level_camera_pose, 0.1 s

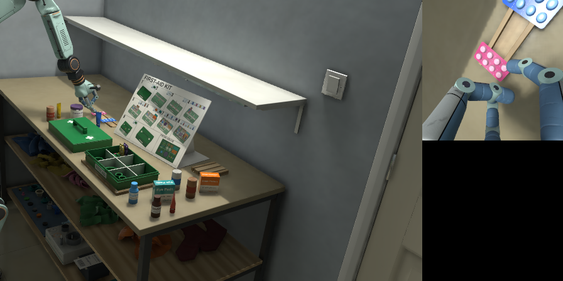R -471 734 2053, 41 85 33, -67 52 -53, 38, tips 0 21 119, 26 15 146, -26 15 147. Base. Camera 779, 5 38 93, 99 -14 0
R382683763541585533433552447038t500500500i500500500m500500500 B500500500

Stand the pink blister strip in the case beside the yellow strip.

R383684764542585532433553447038t500500499m500499500
